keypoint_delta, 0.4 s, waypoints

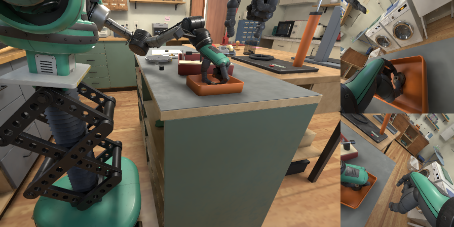R 172 12 433, -1 100 1, 97 1 22, 35, tips 15 12 124, 15 81 126, 6 43 74, -10 40 66, -21 39 60. L 153 190 560, 4 100 -3, -74 5 67, 5, tips 18 -32 106, 19 -60 108, 6 -45 63, -10 -43 56, -22 -42 51. Base. Camera 1057, 1 47 88, 100 -1 0

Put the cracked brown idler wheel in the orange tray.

R500500500495500499504500501t500500500i500500500m500500500r500500500l499500500 L500493500493500507508499493t499507502i499493500m500501507r500502504l500501504 B500500500
